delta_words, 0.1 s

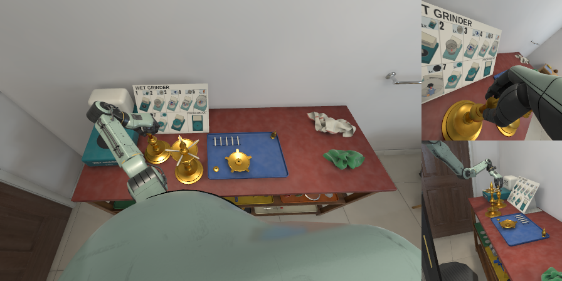R -312 735 532, 0 100 1, 87 -1 49, 21, tips 19 35 149, 31 74 150, 8 75 150, -13 51 68. Base. Head -23 57. Camera 939, 0 84 55, 100 0 0

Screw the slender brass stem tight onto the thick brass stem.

R right 1 near 1 ccw 15 open 3t499498500i500503500m500503500r500500500 B500500500
